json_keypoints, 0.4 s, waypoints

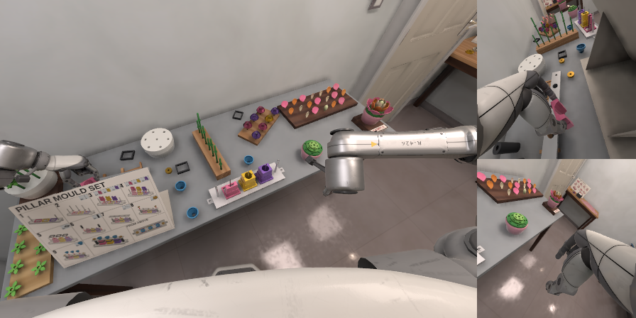R 383 -350 201, 0 0 -100, 50 -87 0, 36, tips 13 15 134, 16 86 136, 7 47 80, -11 43 71. L 545 540 104, -20 -4 -98, -56 82 9, 28, tips 13 -18 134, 16 -76 136, 7 -48 68, -11 -46 61. Base. Head -6 55. Camera 126 -5 784, 56 -6 -82, -11 -99 0
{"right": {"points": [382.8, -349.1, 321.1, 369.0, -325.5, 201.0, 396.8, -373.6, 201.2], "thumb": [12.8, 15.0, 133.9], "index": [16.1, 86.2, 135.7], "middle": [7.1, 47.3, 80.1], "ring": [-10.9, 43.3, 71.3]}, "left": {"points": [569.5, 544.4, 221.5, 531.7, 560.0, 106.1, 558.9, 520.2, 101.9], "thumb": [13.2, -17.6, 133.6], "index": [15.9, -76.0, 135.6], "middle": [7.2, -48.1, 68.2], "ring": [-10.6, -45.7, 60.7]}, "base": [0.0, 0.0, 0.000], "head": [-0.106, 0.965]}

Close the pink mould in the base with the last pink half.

{"right": {"points": [383.5, -349.9, 320.7, 369.6, -326.1, 200.7, 397.4, -374.2, 200.8], "thumb": [12.3, 14.4, 133.9], "index": [16.1, 87.1, 135.6], "middle": [7.1, 47.3, 80.2], "ring": [-10.7, 43.1, 70.9]}, "left": {"points": [611.4, 457.9, 259.5, 578.1, 468.2, 143.5, 595.4, 440.0, 140.8], "thumb": [13.1, -29.4, 131.9], "index": [18.2, -64.5, 132.5], "middle": [7.2, -48.4, 67.4], "ring": [-11.6, -46.3, 60.2]}, "base": [0.0, -0.1, 0.000]}
